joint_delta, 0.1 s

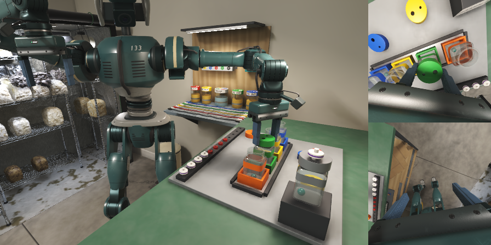R joints 114 37 -88 106 -67 100 -108, 398 -124 316, 0 0 -100, 0 -100 0, 110. L joints 34 87 -37 97 -92 86 32, 379 510 118, 1 -1 -100, 39 -92 1, 57. Torso joints 441. Base. Camera 973 294 390, -94 -6 -34, -5 100 -3

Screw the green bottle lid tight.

R500499500499500500500500 L498496503500495502207494 B500500500
